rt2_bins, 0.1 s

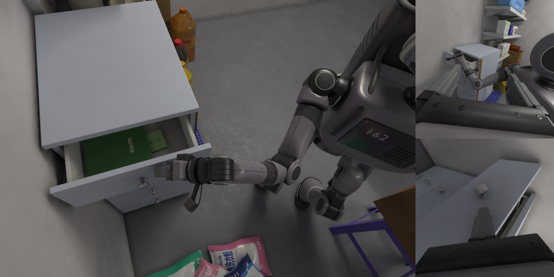R 521 -582 106, 18 -77 -61, 49 -47 73, 0. L 362 98 385, -16 -98 -7, -98 16 -6, 94. Camera 698 -406 767, -46 -13 -88, -43 90 9

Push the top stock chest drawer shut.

0 116 116 128 128 128 128 255 128 128 128 128 128 128 0
